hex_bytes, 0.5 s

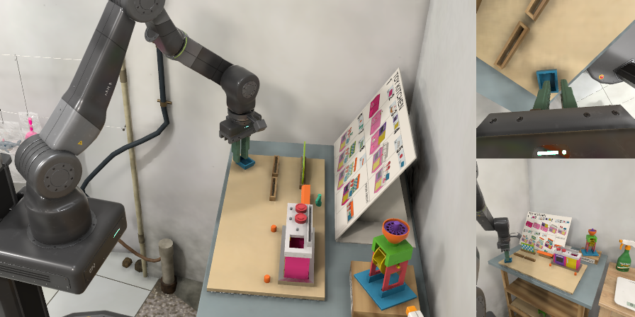R 10 1038 1460, 0 100 0, -77 0 -64, 18. Base. Camera 1090, 0 58 81, 100 0 0

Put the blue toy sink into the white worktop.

80481186C800800800D5B800800800
